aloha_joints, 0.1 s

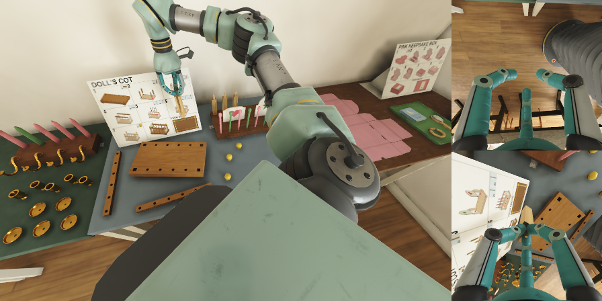R joints 100 39 -93 71 -124 119 33, 594 -301 255, 0 0 -100, -75 66 0, 2, tips 0 -10 146, 8 4 146, -8 4 146. L joints 119 74 -92 123 -120 137 -89, 340 369 325, 0 0 -100, 0 -100 0, 38, tips 0 27 147, 23 -14 147, -23 -13 147. Torso joints 362. Base. Head -46 54. Camera 77 -52 607, 40 -42 -81, -72 -70 0
[2.084, 1.292, -1.601, 2.151, -2.093, 2.391, -1.558, 0.26, 0.000, 0.027, 0.147, 0.023, -0.014, 0.147, -0.023, -0.013, 0.147, 1.752, 0.675, -1.617, 1.231, -2.164, 2.071, 0.581, 0.01, 0.000, -0.010, 0.146, 0.008, 0.004, 0.146, -0.008, 0.004, 0.146, 0.362, 0.000, 0.000, 0.000, -0.799, 0.948]

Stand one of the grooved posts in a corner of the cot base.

[2.084, 1.293, -1.601, 2.151, -2.092, 2.390, -1.558, 0.27, 0.000, 0.027, 0.147, 0.023, -0.014, 0.147, -0.023, -0.014, 0.147, 1.705, 0.539, -1.591, 1.167, -2.173, 2.043, 0.694, 0.00, 0.000, 0.003, 0.139, -0.008, -0.005, 0.135, 0.008, -0.005, 0.135, 0.362, 0.000, 0.000, 0.000, -0.798, 0.948]
